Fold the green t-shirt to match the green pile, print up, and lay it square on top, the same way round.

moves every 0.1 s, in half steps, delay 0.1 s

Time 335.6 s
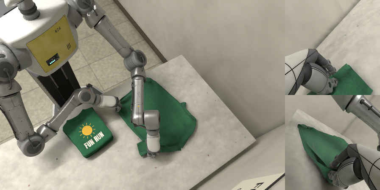C562 R464785376522598501597478504000t520556630i525565637m505558634r489554632e368754312 L515786311501600497487503599000t519451631i526437636m506440634r489443632e493732423

R507490507499486508500t502525484 L507460511492508499500t504470482i495526488m500510495
R507490509499486510500t502525484 L509464513492508499500t504469482
R509490511499488510500t502525484 L509468513494506499500t504469482
R509490511499488510500t502525484e542472480 L508472515494506499500t504469482
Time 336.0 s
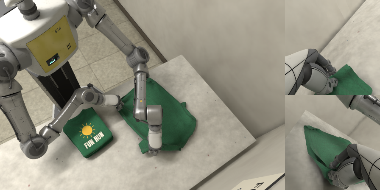C562 R466783377516599502598483512000t520556629i525565637m505558634r489554632e373750309 L517779313501600493491507599000t519450631i526437636m506440634r489444632e496731427

R509490511499488510500t502525484 L512476517494506499500t504469482
R509490513499490510500t502525484 L516476520494506501500t504469482
R510490515497490510500t502525484 L520476524492504501500t504469482
R512490515497490512500t502525484 L521478528492504499500t504469482r500501500
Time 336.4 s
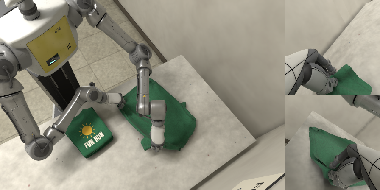C562 R468782379509600502598490520000t520556629i525565637m505558634r489554632e381745306 L520774316501599488495512599000t519450631i526437636m506440634r489444632e499730432

R514492516497490512500t502525484 L525482531494506499500t504469482
R514492516497490512500t502525484 L527484531494506501500t504469482
R512492515497490510500t502525484 L527486531492506501500t504469482
R512494515499490510500t502525485 L527488531492504499500t504469482
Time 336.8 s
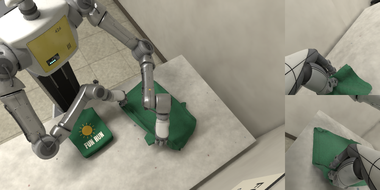C562 R470780382501600500596499527000t520556629i525565637m505558634r489554632e390741306 L525771322500599483499517599000t519450631i526437636m506440634r489445632e502729439

R512496515499490510500t502525485 L525492529494504499500t504469482
R512496515497490510500t502525484 L523496529494506501500t504469482m500511495
R510498515495492512500t502525484 L523502529492506501500t504469482e513490526
R513502513495494512500t502525484 L523506529492506501500t504469482
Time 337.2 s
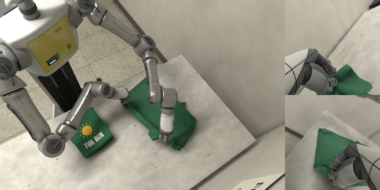C562 R473780385494600498594507534000t520556629i525565637m505558634r489554632e399737307 L531770328500598478503522597000t519450631i526437636m507440635r489445632e505729445

R512504515497492510500t502525485 L523510529492504501500t504469482i494527488
R513506513497492510500t502525485 L523512527492504501500t504469482
R510504515495492510500t502525484 L523516527492506499500t504469482
R511506513495492512500t502525484 L523518527492506499500t504469482m499512494
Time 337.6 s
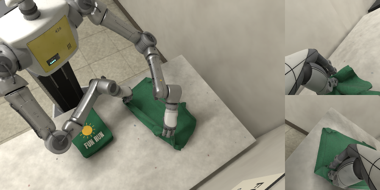C562 R476781388485599493591516539000t520556630i525565637m505558634r489554632e408733310 L537773334498596471507529596000t519450631i527438636m507439635r489445632e506728452

R511508513495494512500t502525484 L521520526492506501500t504468482
R509508513497494510500t502525484 L520520524492506501500t504468482r500501500
R509508511497492510500t502525484 L518520522492504501500t504468482
R507508511495492512500t502525484 L518522522492504501500t504468481
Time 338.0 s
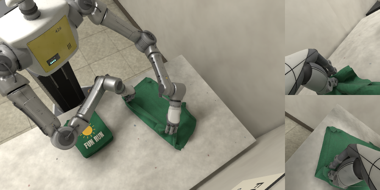C562 R478783391479597490588523542000t520556629i525565637m505558634r489554632e413731313 L541777338497594466510534594000t519450632i527437636m507439635r489445632e506729455

R507510511493494511500t502525484e532480518 L516524522492504501500t504468481
R507510511495494510500t502525484 L514524520492502501500t504468481
R505510509495494510500t502525484 L512524517494502499500t504468481
R503510506495496508500t502525484 L511524513494502499500t504468481
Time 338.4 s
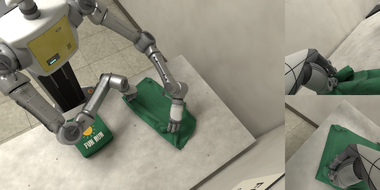C562 R480785392472595485583532545000t520556629i525565637m505558634r489554632e419728317 L545782342495592461511539591000t519450632i527437636m507439635r489446632e505731456

R502508504495496506500t502525485 L507518509496502500500t504468481
R502506504498496504500t502525485 L503514506498502500500t504468481
Rt502525484 L502506504498502500500t504468481
R498500500500500502500t502525484 Lt504468481
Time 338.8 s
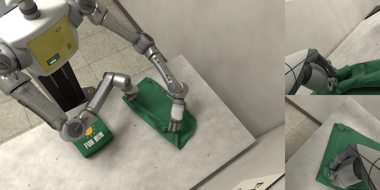C562 R480787394468593481580537547000t520556630i525565637m505558634r489554632e423726320 L547786344494591458513542590000t519450632i527437636m507439635r489446632e503733455

Rt502525484 Lt504468481
Rt502525484 Lt504468481
Rt502525484 Lt504468481
Rt502525485i495471487 Lt504468481
Rt502525485 Lt504468481
R498500500t502525484 L496496500t504468481
Rt502525484 Lt504468481
Rt503525484 Lt504468481
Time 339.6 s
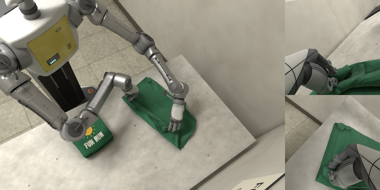C562 R481787393467593481580537546000t520556630i527564637m505558634r489554632e423726320 L547786344494591458513542590000t519450632i527437636m507439635r489446632e503733455

Rt503525484 Lt504468481
Rt503525484 Lt504468481
R498498498500500498500t503525484 L496496498t504468481
R496496498500500496500t503525484 L492494495502498500500t504468481
R492494497499502494500t503525484 L489490493t504468481
R488492495497504492500t503525484 L485486488504496498500t504468481
R487490493497504488500t503525484 L483482486504496498500t504468481
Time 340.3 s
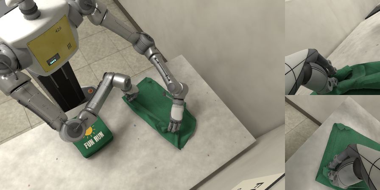C562 R480787393470594481582535545000t520556630i527564637m505558634r489554632e422727319 L546785343495591459512541590000t519450632i527437636m507439635r489446632e503733455

R487490493498504486500t503525484 L480480482506496499500t504468481
R485490492498504484500t503525484 L478480480506494499500t504468481
R485490490498504484500t503525484 L476482479506494499500t504468481
R483492490496504483500t503525484 L476486479506494499500t504468481
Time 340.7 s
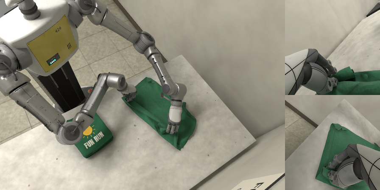C562 R478785391478596480586528543000t520556630i527564637m505558634r489554632e418728316 L543782340497593463509538592000t519450632i527437636m507439635r489446632e504732455

R483496490496506483500t503525484 L474490477506496499500t504468481
R483496488498506486500t503525484 L473492475508496499500t504468481
R483496488497506488500t503525484 L474494477508494499500t504468481
R483498488497506488500t503525484 L474494477508494499500t504468481e503494476
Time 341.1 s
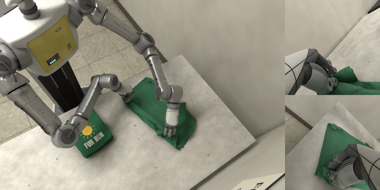C562 R476784389489597479590519539000t520556630i527564637m505558634r489554632e413731314 L538781335498594467506533594000t519450632i527437636m507439635r489446632e504732453

R483498488497506488500t503525484 L474496477508494499500t504468481e501496474
R483498486497508488500t503525484 L475494475508494499500t504468481
R483498486497508488500t503525484 L475496475510494501500t504468481
R483498486497506488500t503525484e477508489 L475496475510494501500t504468481
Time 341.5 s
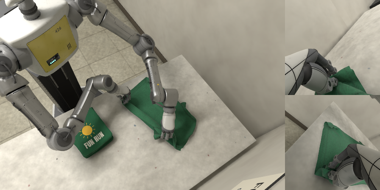C562 R473784387496597478593511534000t520556630i527564637m505558634r489554632e408735312 L534780331500596473502527596000t519450632i527437636m507439635r489446632e504732449

R481500488497506488500t503525484e477508489 L475496475508496499500t504468481
R483500488498506486500t503525484 L473496475508496499500t504468481
R483500488497508488500t503525484 L474496477508494499500t504468481
R483498488497508490500t503525484 L474498477508494499500t504468481
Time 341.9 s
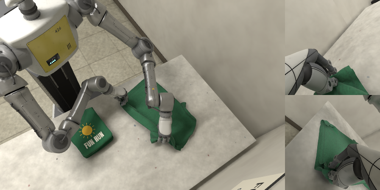C562 R471784384504597476595503530000t520556630i527564637m505558634r489554632e403737310 L529780326500598480498520598000t519450632i527437636m507439635r489446632e502732443

R483500488497508490500t503525484 L476502479508496499500t504468481
R485502488497508490500t503525484 L476502477506496501500t504468481
R485504488495508489500t503525484 L478506478506496501500t504468481
R485504488495508489500t503525484 L476508477504496500500t504468481i493527488
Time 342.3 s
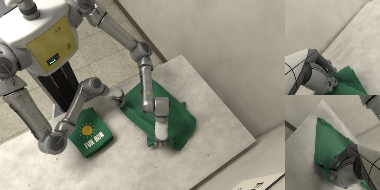C562 R468784381510596474597496524000t520556630i527564637m505558634r489554632e398740309 L524781321501599485495515599000t519450632i528437636m507439635r489446632e500732438

R483506488495508489500t502525484 L478510480504496498500t504468481
R485506490497508492500t502525484 L478512482504496498500t504468481
R487506493497506492500t502525484 L480512484504496498500t504468481i494528487m499513494
R489506493497506492500t502525484 L482510484504496500500t504468481
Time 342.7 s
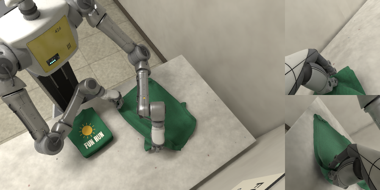C562 R465785378515594471598490519000t520556630i527564637m505558634r489554632e393743310 L520783316502599488492512599000t519450632i526437637m507440635r489446632e497733432

R491504493t502525484 L487506489504496500500t504468481
R492502495498504498500t502525484 L489502493t504467481
R496500500498502498500t502525484e502496496 Lt504467481r500501500
R498500502t502525484 Lt504467481
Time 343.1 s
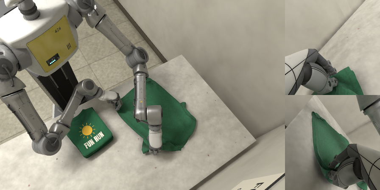C562 R463786377518593469598486516000t520556630i527564637m505558634r489554632e390745310 L517785314501600491489509599000t519450632i526437637m507440635r489446632e494734429

Rt502525484 L500498502t504467481
Rt502525484 Lt504467481
Rt502525484 Lt504467481
Rt502525484 Lt504467481
R500498502t502525484 Lt504467480
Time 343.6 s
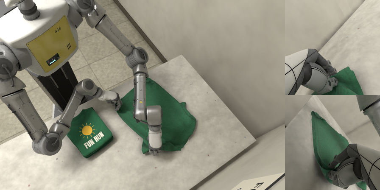C562 R463786377519593468598486515000t520556630i527564637m505558634r489554632e390745310 L517785314501600491490509599000t519450632i526437637m507440636r489447632e494734428

Rt502525484 Lt504467480m499513493
Rt502525484 Lt504467480
Rt502525484 Lt504467480
Rt502525484 Lt504467481
Rt502525484 Lt504467481
R500498504t502525484 L500496502t504467481
R499496506498498502500t502525484 L502494502t504467481
R499494506497494506500t502525484 L504490504500502500500t504467480
R499492508497492508500t502525484 L508486505t504467480
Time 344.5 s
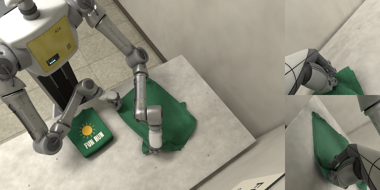C562 R464786377518593468598488517000t520556630i527564637m505558634r489554632e392744310 L518784314501600491490509599000t519450632i526437637m506440635r489447632e495733429

R501492510495490508500t502525484 L509484507500504500500t504467480
R501492512495488508500t502525484 L511484509t504467480
R503492512493488509500t502525484 L513486511500504500500t504467480
R505492513493488509500t502525484 L513488513500504500500t504467480
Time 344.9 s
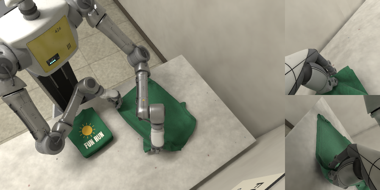C562 R464785379515593466597493524000t520556629i527564637m505558634r489554632e395742310 L520782315501600491492509599000t519450632i526437637m506440635r489447632e497732429

R507494513493490509500t502525484 L514490516498504500500t504467480
R507496513495490508500t502525484 L516492518498506500500t504467480
R507496513495492508500t502525484 L516494518496506500500t504467480
R507496513495492508500t502525484 L518494520496506500500t504467480
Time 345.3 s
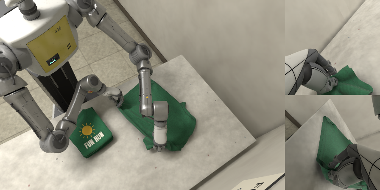C562 R465784381512592463595500532000t520556629i527564637m505558634r489554632e400740311 L523780318501599490496510599000t519450632i526437637m506440635r489447632e499730432

R509496513493490507500t502525484 L518494522496506502500t504467480
R509496513493490507500t502525484 L520494524496506500500t504467480
R509498513493490507500t502525484 L520496524498506500500t504467480
R509498513493490507500t502525484 L518498522498506500500t504467480
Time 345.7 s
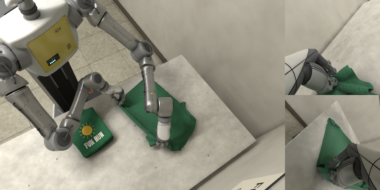C562 R467784383510591459592507538000t520556629i527564637m505558634r489554632e406737313 L528780322501599487500513599000t519450632i526437637m506440635r489447632e501729436

R509500513493490507500t502525484e529482507 L518498522498506500500t504467480
R509500513495492508500t502525484e529482509 L518500522498506500500t504467480
R509500513495492508500t502524484 L518500520498506502500t504467480
R509500513493492507500t502524484 L518502520496506502500t504467480
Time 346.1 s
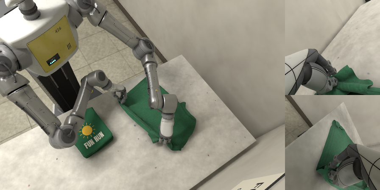C562 R469784386507589456589514543000t520556629i528564637m505558634r489554632e411734315 L532780326500599485504515599000t519450632i526437637m506440635r489447632e503728440

R509500513493492507500t502524485 L516504520496506500500t504467480
R509502511493490507500t502525485 L516504520498506500500t504467480
R509502511495490508500t502525485 L516504520498506500500t504467480
R509504511495492506500t502525485 L516504520498506500500t504467480
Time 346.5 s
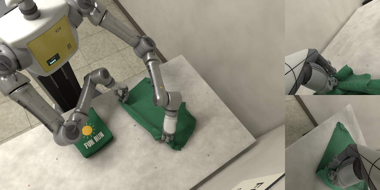C562 R472784388506587452585521548000t520556629i528564637m505558634r489554632e416732318 L536781330499599483509517598000t519450632i526437637m506440635r489447632e505728443

R509504511493492505500t502525484 L516506522498506500500t504467480
R509504511493492505500t502525484 L516506520498508500500t504467480
R509502511495494506500t502524484 L514506518496508500500t504467480
R507502509495494506500t502524485 L512504515496506502500t504467480
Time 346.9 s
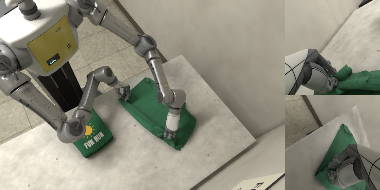C562 R474786390505585448581527552000t520556629i528564637m505558634r489554632e421730321 L540783335498598481514519597000t519450632i526437637m506440635r489447632e506727445

R505502507496496504500t502524485 L509504513498506502500t504467480
R501500506498496502500t502524485 L505502511498504500500t504467480
R500500502t502524485 L501500506t504467480
Rt502524485 Lt504467480
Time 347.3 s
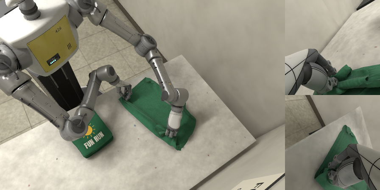C562 R475786392504584446579530553000t520556629i528564637m505558634r489554632e423729323 L542784337497598479517521596000t519450632i526437637m506440635r489447632e506727445

R498498500500500500500t502524485 Lt504467480
Rt502524485 Lt504467480
R498498500t502524485 Lt504467480
Rt502524485 Lt504467480
Rt502524485 Lt504467480
Rt502524485 Lt504467480
Rt502524485 Lt504467480
Rt502524485 Lt504467480
R500500500t502524485 L500500502t504467480
R504504502t502524485 L501504506t504467480
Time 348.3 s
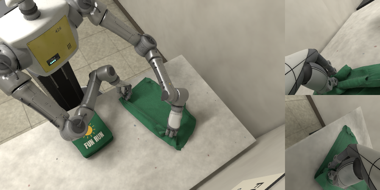C562 R476786392504584446579530553000t520556629i528564637m505558634r489554632e423729323 L542784337497598479517521596000t519450632i526437637m506440635r489447632e506727446

R506506505t502524485 L503508510t504467480
R507506507t502524485 L505510513t504468481m500513494
R507504507t501516492i494478491m501493497r500502500 L505508511t502476487i495523490m500510495r499498500
R508502505t498498501i496489496m501499500r500505500 L501502506t500494497i497512495m500504498r499495500
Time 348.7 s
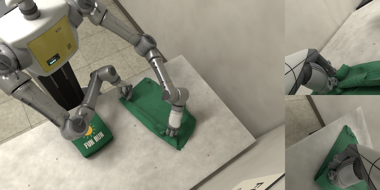C562 R477787392504584446579530553000t520556629i528564637m505558634r489554632e424729324 L543786339497598479517521596000t519450632i526437637m506440635r489447632e506727446

R506498505500500500500t497484504i497498498m501504501r500509500 L500498504t498510502i499502498m500497500r500492500
Rt497483505i497497498m501503501r500505500 Lt498509502i500504498m501500500r500495500
R502498502t496479505i497499498m501507501r500506500 Lt498513502i500501499m500496500r500494500
R502498502t498488503i499501500m501504501r500503500 L498498502m500498500r500497500
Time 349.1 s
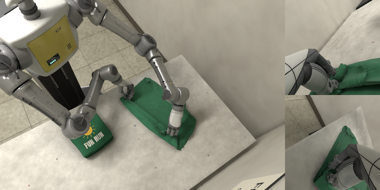C562 R479788393504584446579531553000t518545632i525562635m506561635r489562631e425729326 L544787340497598479517521596002t517457634i525439635m507439635r489440631e506728447

R502498502t499494500i500505500m500505500r500506500 Lt499507500i500495500m500495500r500494500
R500496502t500501500i501502501m500501500r500502500 L498496502t500501500i500498500m500499500r500498500
R500496504t500499499i501505500m500504499r500504500 Lt500502500i500495500m500496500r500496500
R500496504t500499500i500502500m500501500r500501500 L498496500t500501500i500498500m500498500
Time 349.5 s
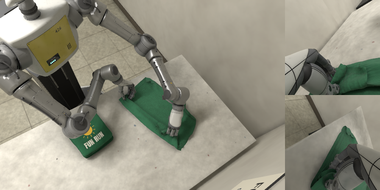C562 R480788394504584446579531553015t516534635i525565635m506566635r489567631e425729326 L544787340497598479517521596013t516465634i525436635m507435635r488435631e506727447

R502496504t499496500i500505500m500505500r500505500 L498496500t499504500i500494500m500495500r500495500
R504496502t500499500i500502500m500501500r500502500 L498496502t500502500i500498500m500498500r500498500
R504494504t499496500i500504500m500504500r500504500 L498494502t499504500i500496500m500496500r500496500
R503492506t500499500i500501500m500501500r500501500 L500492504t500502500i500499500m500498500r500499500
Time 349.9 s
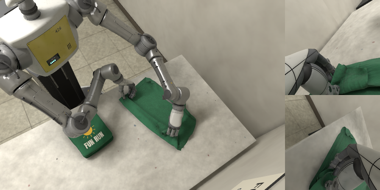C562 R480787395504584446579531553022t515532634i525570635m506570635r489570631e426729327 L544786340497598479517521596020t516467634i525431635m507431635r488431631e506727447

R503488506t499496500i500504500m500504500r500504500 L500488504t499505500i500496500m500495500r500495500
R505486507t500499500i500501500m500501500r500501500 L502484504t500502500i500498500m500499500r500499500
R507482509t499496500i500504500m500504500r500504500 L501478506t499504500i500495500m500496500r500496500e510484501
R509478509t500499500i500501500m500501500r500501500 L503474506t500501500i500498500m500499500r500499500
